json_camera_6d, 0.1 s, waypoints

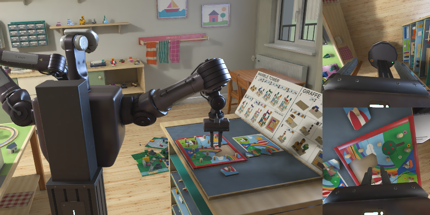R 250 169 1362, 5 95 32, -100 3 6, 24. L -416 46 1375, 4 95 32, 100 -3 -6, 110. Base. Camera 667, -4 -95 -32
{"right": {"position": [0.250, 0.169, 1.362], "rotation": [-0.049, 0.320, -0.946, -0.998, 0.028, 0.061], "gripper": 0.024}, "left": {"position": [-0.416, 0.046, 1.375], "rotation": [0.049, -0.319, 0.946, 0.998, -0.026, -0.060], "gripper": 0.110}, "base": [0.000, 0.000, 0.000]}

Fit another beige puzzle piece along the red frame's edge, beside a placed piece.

{"right": {"position": [0.260, 0.188, 1.305], "rotation": [-0.056, 0.322, -0.945, -0.997, 0.027, 0.068], "gripper": 0.024}, "left": {"position": [-0.416, 0.046, 1.375], "rotation": [0.049, -0.319, 0.946, 0.998, -0.025, -0.060], "gripper": 0.110}, "base": [0.000, 0.000, 0.000]}
